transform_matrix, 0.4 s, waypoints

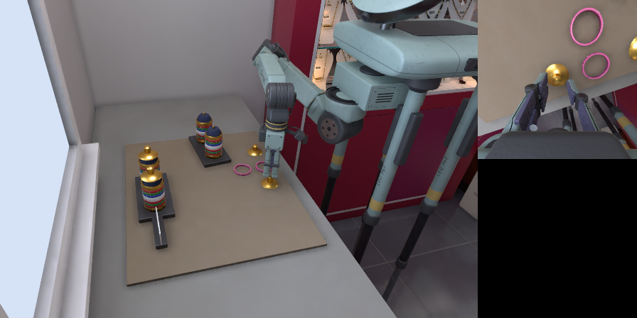R 474 57 74, 0 0 -100, -37 -93 0, 34. Base. Camera 811 860 691, -23 -79 -56, -97 25 4
matrix: 0.929 -0.371 -0.001 0.474 -0.371 -0.929 -0.005 0.057 0.001 0.005 -1.000 0.074; gripper: 0.034
base: 0.000 0.000 0.000

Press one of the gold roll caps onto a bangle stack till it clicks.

matrix: 0.929 -0.371 -0.002 0.474 -0.371 -0.929 -0.002 0.057 -0.001 0.002 -1.000 0.043
